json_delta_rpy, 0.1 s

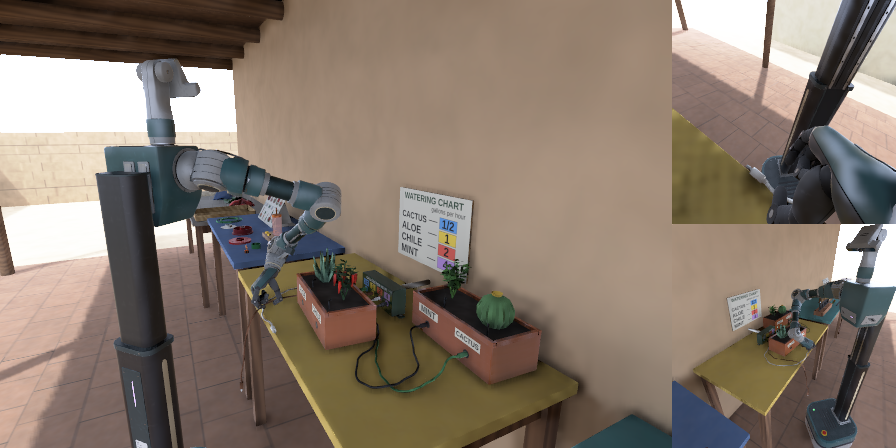R 209 -237 65, -19 -36 -91, -88 48 0, 16, tips 17 25 106, 17 69 108, 6 43 74, -10 40 66, -21 39 59. Base. Camera -773 -872 626, 91 36 -23, 37 -93 -1

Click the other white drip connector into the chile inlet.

{"arm": {"position": {"x": 0.4, "y": -0.4, "z": -2.1}, "rotation": {"roll": 0.5, "pitch": 0.1, "yaw": 0.4}}}
